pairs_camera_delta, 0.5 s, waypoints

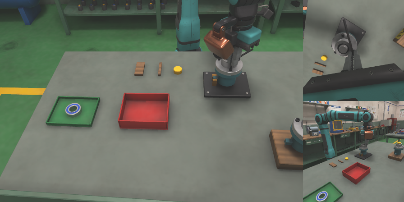R 246 -122 813, 6 69 72, 59 56 -58, 4. Camera 662, -7 -68 -73

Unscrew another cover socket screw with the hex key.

position x=-4 y=+0 z=+0 rotation rx=-5.1 ry=-48.2 rz=-51.5 grip=-4
